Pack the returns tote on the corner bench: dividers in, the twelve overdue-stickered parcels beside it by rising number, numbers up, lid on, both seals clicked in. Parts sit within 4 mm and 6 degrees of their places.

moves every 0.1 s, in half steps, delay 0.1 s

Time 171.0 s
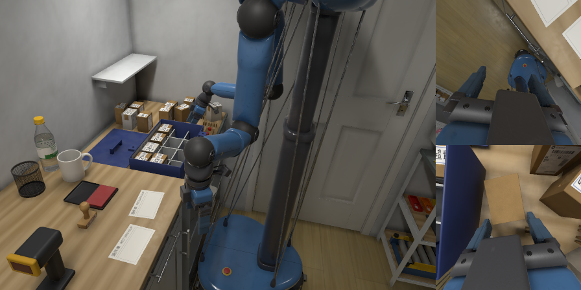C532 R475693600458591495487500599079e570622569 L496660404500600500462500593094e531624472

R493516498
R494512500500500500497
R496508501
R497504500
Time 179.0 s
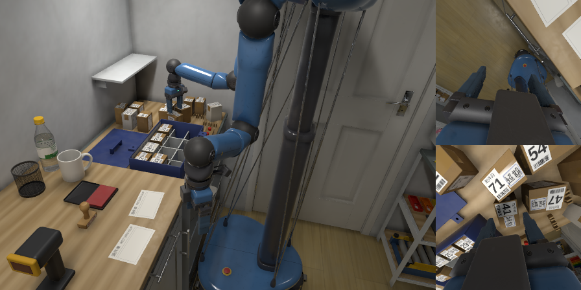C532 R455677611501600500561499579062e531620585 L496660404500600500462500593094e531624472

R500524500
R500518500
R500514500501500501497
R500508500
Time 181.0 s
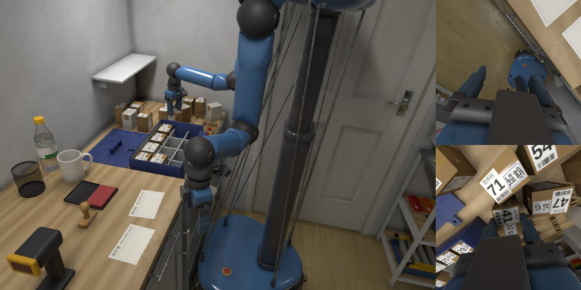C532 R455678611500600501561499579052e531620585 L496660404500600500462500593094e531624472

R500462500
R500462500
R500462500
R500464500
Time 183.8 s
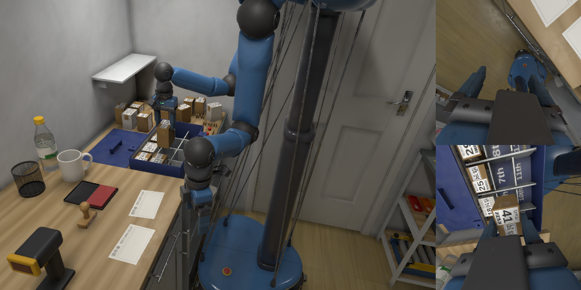C532 R456653525500600501598500479052e524617561 L496660404500600500462500593094e531624472

hold
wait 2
R501520499
R501542499
R501558499
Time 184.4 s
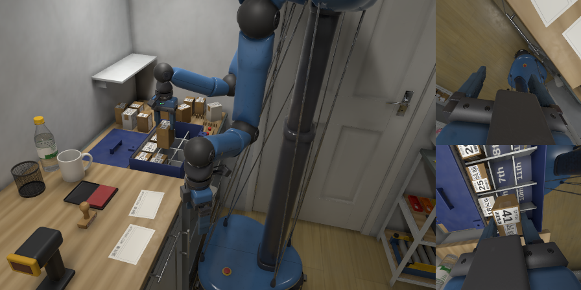C532 R456655525500600500598500479052e524617561 L496660404500600500462500593094e531624472

R500564500
R500568500
R500566500
R501558499
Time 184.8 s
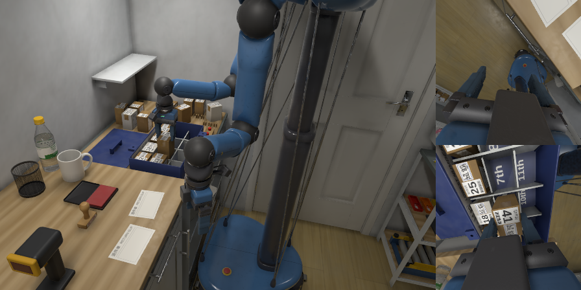C532 R456669525500600501598500479052e526618562 L496660404500600500462500593094e531624472

R503546500
R501532501
R500522500
R500516500
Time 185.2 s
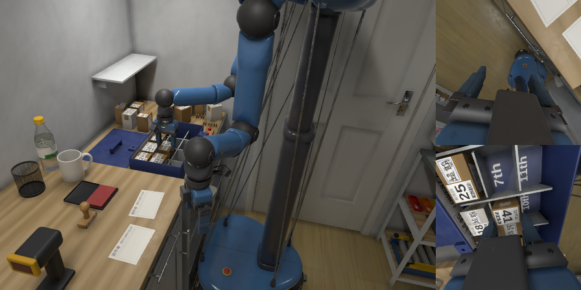C532 R456680525500600501598500479052e527618562 L496660404500600500462500593094e531624472

R500512500500502500506
R500506500
hold
hold
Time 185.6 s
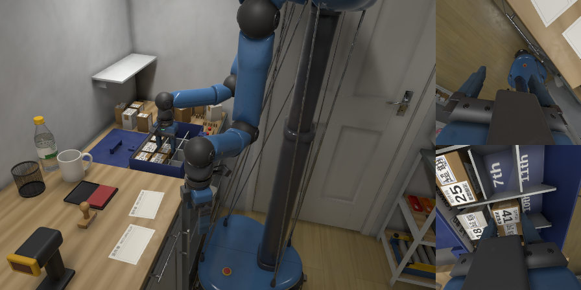C532 R456683525500600501598500478054e526618562 L496660404500600500462500593094e531624472

hold
hold
R501500501500500500497
hold
R500498500
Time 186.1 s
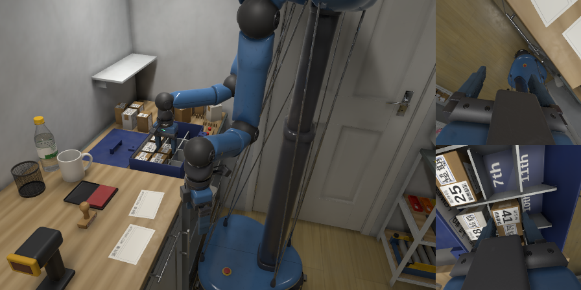C532 R456683525500600501598500478058e527618562 L496660404500600500462500593094e531624472

hold
R500500500500500500497
R500500500
R500500500500500500497
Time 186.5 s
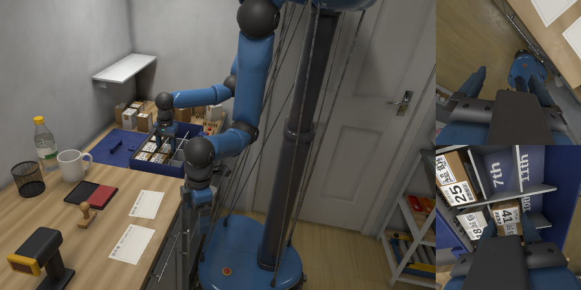C532 R456683525500600501598500478052e527618562 L496660404500600500462500593094e531624472

hold
R500500500500500500497
hold
R500500500500500500497
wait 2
R500478500
R500456500
R500438500
R500430500
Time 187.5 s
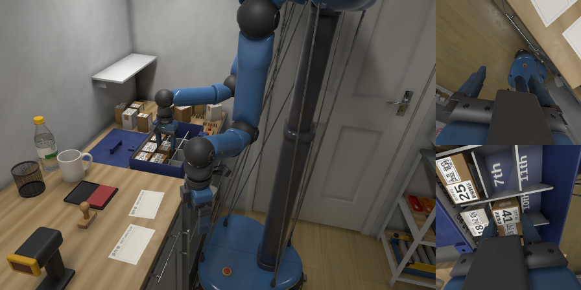C532 R456679525500600501598500478052e527618562 L496660404500600500462500593094e531624472

R500426500500496500500
R500428500500490500500
R501436501500466500500
R501446504501438499500
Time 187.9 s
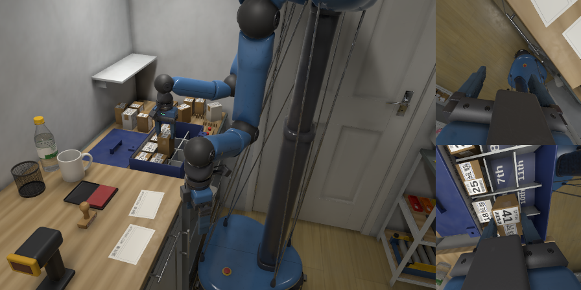C532 R456663525500600500598500482052e526618562 L496660404500600500462500593094e531624472

R500460503500424500500
R500472500500422500500
R499484499500420500500
R497490497499418501500
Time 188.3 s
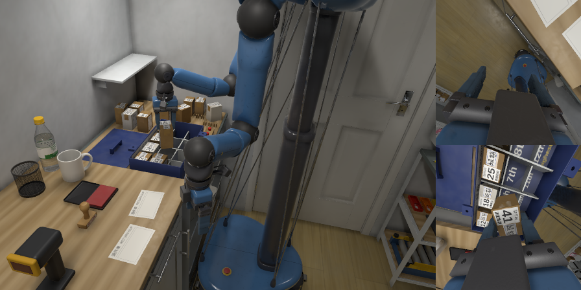C532 R456653526500600501592500540052e524617561 L496660404500600500462500593094e531624472

R499492499499418501500
R500494497499418501500
R500496497501420501500
R500496500501420501500
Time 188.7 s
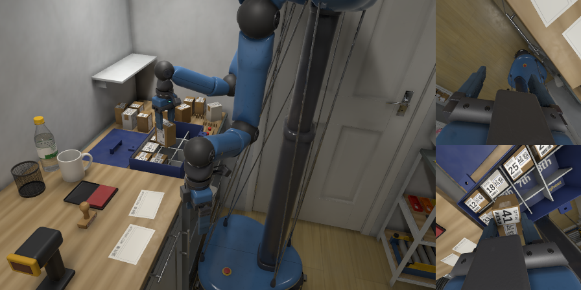C532 R456652525499600499557502582052e524617561 L496660404500600500462500593094e531624472

R500494500500418503500
R499494499500416503500
R499496499501410501500
R499494499503402503500
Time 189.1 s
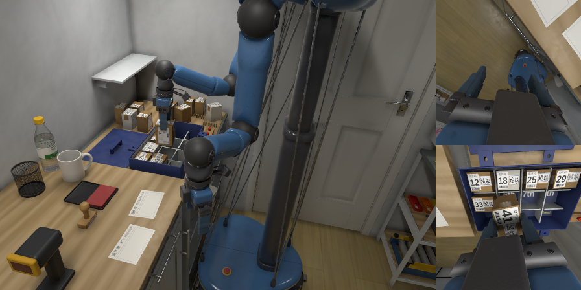C532 R456651525498600498499502600052e525618561 L496660404500600500462500593094e531624472

R500494500501400504500
R500494500503400503500
R500496500504402502500
R501498499504408499500
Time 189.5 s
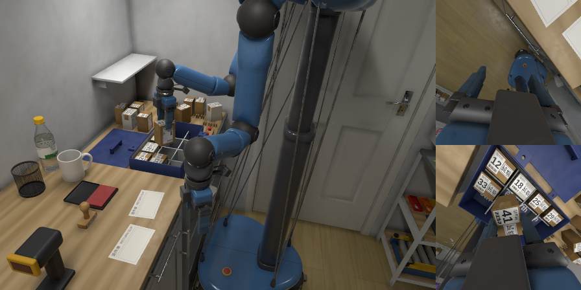C532 R456650525497600498424499565052e524617561 L496660404500600500462500593094e531624472

R503504500504428496500
R504510502502450496500
R503514503500474497500
R501514501501492499500
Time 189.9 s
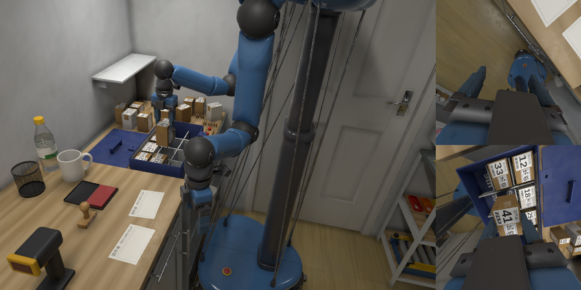C532 R456651525499600499403500525052e524617561 L496660404500600500462500593094e531624472

R501508501
hold
hold
hold
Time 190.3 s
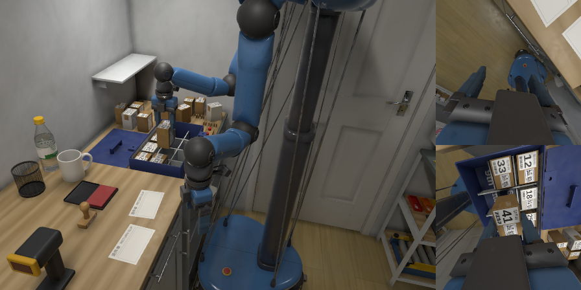C532 R456654525500600500402500521052e524617561 L496660404500600500462500593094e531624472

hold
R501520501
R500542503499500501500
R498558504
R500564503
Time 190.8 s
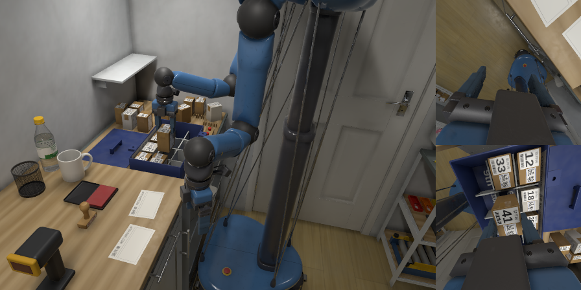C532 R456662525500600499402500522052e526618562 L496660404500600500462500593094e531624472

R501568501
R500566500
R500556500
R501544499
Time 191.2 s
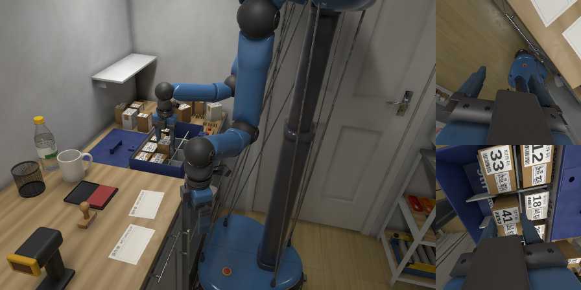C532 R456676526500600499402500521052e527619563 L496660404500600500462500593094e531624472

R500532500
R500522500
R500516500
R500512500500500500506
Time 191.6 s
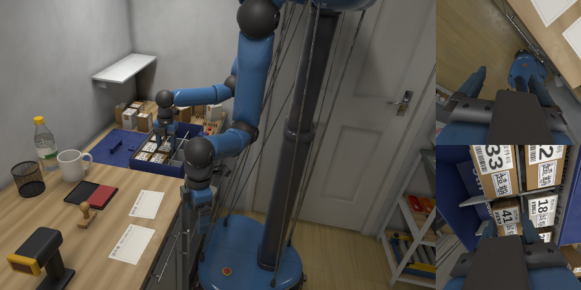C532 R456682526500600499402500521052e527619563 L496660404500600500462500593094e531624472

R500506500
hold
hold
hold
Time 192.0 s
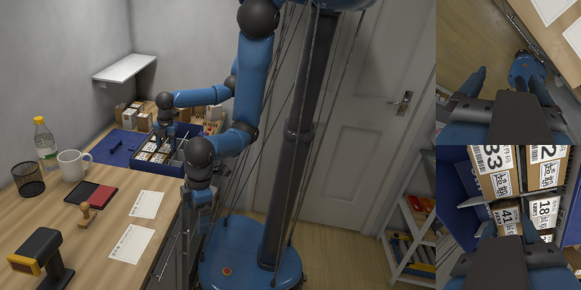C532 R456683526500600499402500522058e527619563 L496660404500600500462500593094e531624472

hold
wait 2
R500480500
R501460504500502500525
R503456519500510500500
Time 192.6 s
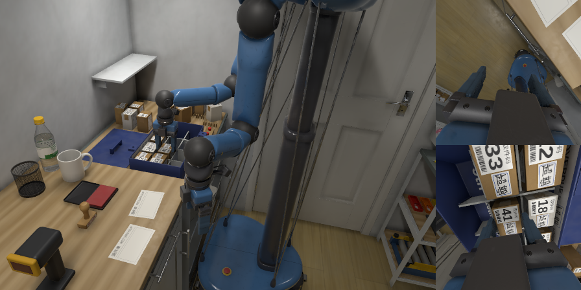C532 R456680526500600499402500522058e527619563 L496660404500600500462500593094e531624472

R505460541500522500500
R507470574501540499500
R510480601501556499500
R510490617500564500500
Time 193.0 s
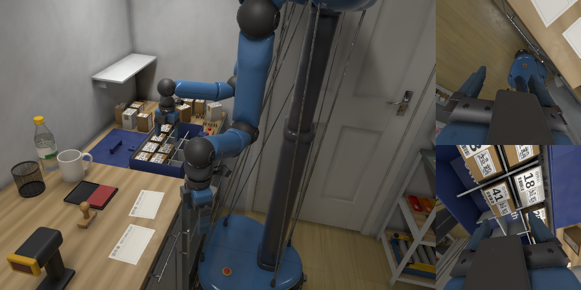C532 R457672538500600500410500543083e530620567 L496660404500600500462500593094e531624472

R510496622500568500500
R510500625501568499500
R510500625501568499500
R510500622501570499500
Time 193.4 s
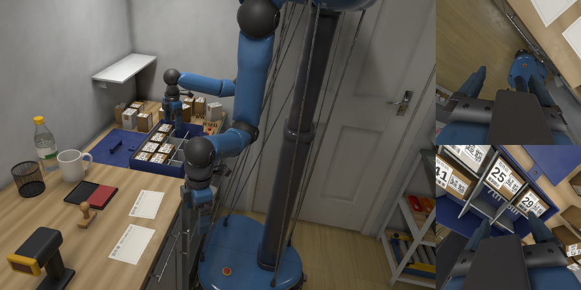C532 R459671565500600499443500582083e538622574 L496660404500600500462500593094e531624472

R508498624501572499500
R509496625501576499500
R509494625503582500500
R508490627503584500500
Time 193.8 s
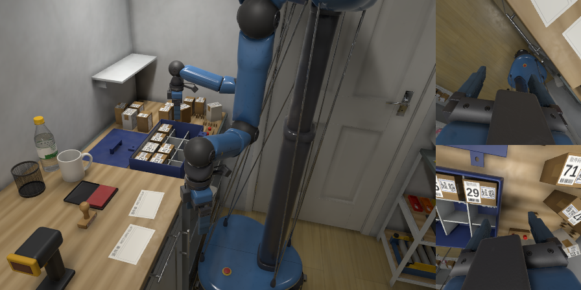C532 R461671592500600499496501600083e540623579 L496660404500600500462500593094e531624472

R508486624501582499500
R508484621501572499500
R509488612503558500500
R506496591503540500500
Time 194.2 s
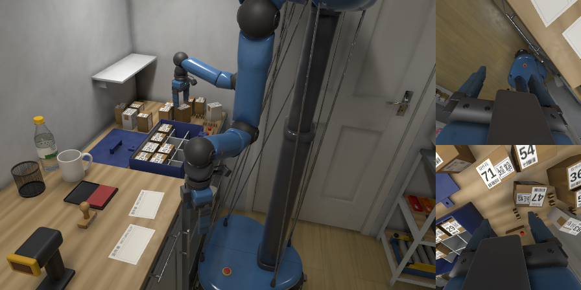C532 R464668618500600499551500586083e536622585 L496660404500600500462500593094e531624472

R505508565500524500500
R503514543
R500514524503502500500
R499508511
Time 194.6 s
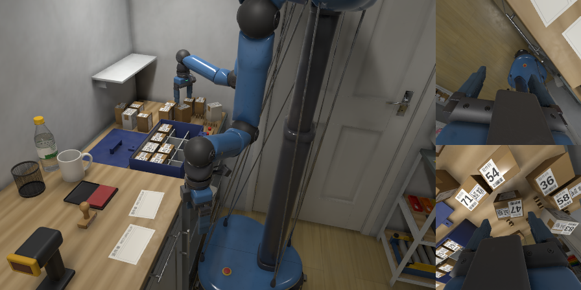C532 R465670631500600499564500577083e533620590 L496660404500600500462500593094e531624472

R500502503500500500500
hold
hold
hold
R500516500
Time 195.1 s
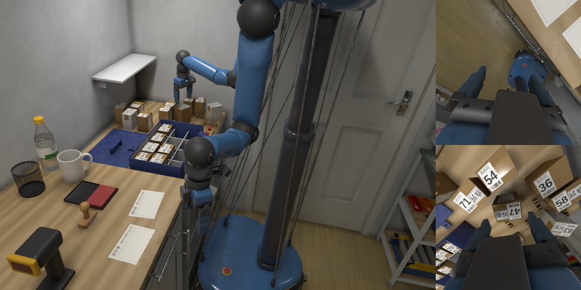C532 R465670632500600500564500577083e532620590 L496660404500600500462500593094e531624472

R499530499
R500536497
R500536500
R500532500
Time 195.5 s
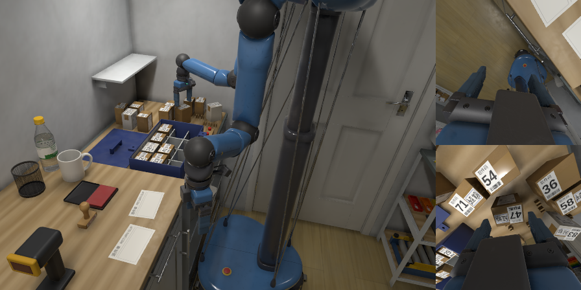C532 R464676632500600500564500577083e532620590 L496660404500600500462500593094e531624472

R500526500
R500518500
R500514500501500501497
R500508500
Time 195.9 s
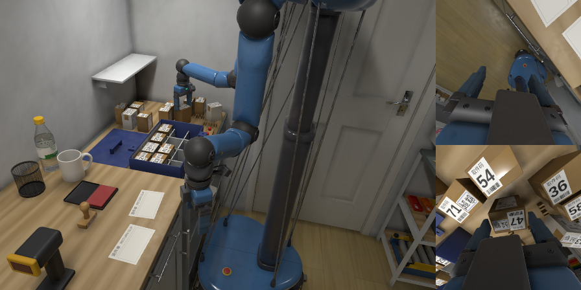C532 R464682632500600500564500577083e532620590 L496660404500600500462500593094e531624472

R500504500
R500502500
hold
R500500500499500499497
